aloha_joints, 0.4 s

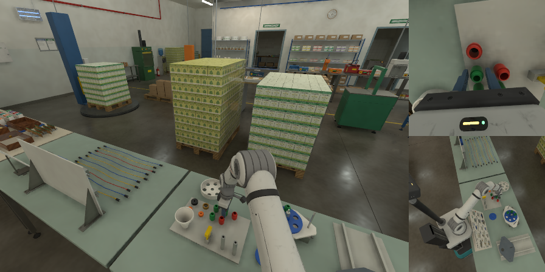R joints -14 57 87 0 36 -59, 648 150 35, 0 0 -100, -95 30 0, 40. Torso joints 599. Base. Camera 14 164 838, 87 14 -48, 15 -99 0
[-0.249, 0.997, 1.512, 0.002, 0.630, -1.022, 0.36, 0.599, 0.000, 0.000, 0.000]

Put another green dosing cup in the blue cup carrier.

[-0.249, 0.998, 1.511, 0.002, 0.631, -1.022, 0.00, 0.599, 0.000, 0.000, -0.001]
